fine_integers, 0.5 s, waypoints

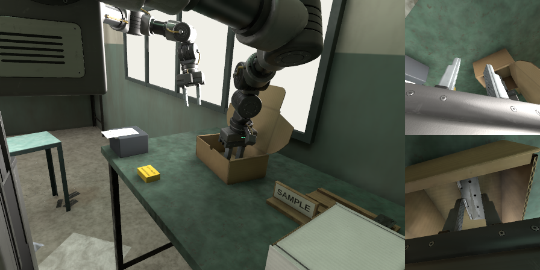R 524 20 36, 0 17 -99, -100 1 0, 32. L 512 329 171, -1 -34 -94, 76 -62 22, 44. Base. Camera 95 -570 372, 44 84 -33, 89 -45 6
52388,2039,3621,-21207,21432,1835,3226,51214,32869,17094,25671,11683,-2205,4404,0,0,0

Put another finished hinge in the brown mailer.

52368,1981,3343,-21182,21427,1903,4726,51180,32859,17116,25672,11681,-2201,4404,-4,0,-1
